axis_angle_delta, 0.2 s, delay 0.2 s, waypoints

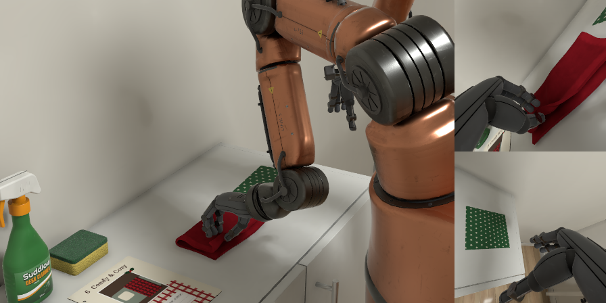R 455 67 200, 0 0 -100, 100 0 0, 81, tips 13 -10 103, 18 89 104, 3 90 105, -11 90 102. L 362 327 35, 26 22 -94, -71 -62 -34, 11, tips 12 -28 104, 18 -51 106, 3 -53 105, -12 -54 104. Camera -807 615 726, 89 -22 -40, -25 -97 0

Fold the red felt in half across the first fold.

right position: 0.0 0.0 0.0
left position: -1.1 -0.8 0.8; gripper: 3.4; thumb: 0.0 1.2 0.0; index: 0.0 -1.2 -0.1; middle: 0.0 -1.0 0.0; ring: 0.1 -0.9 -0.2
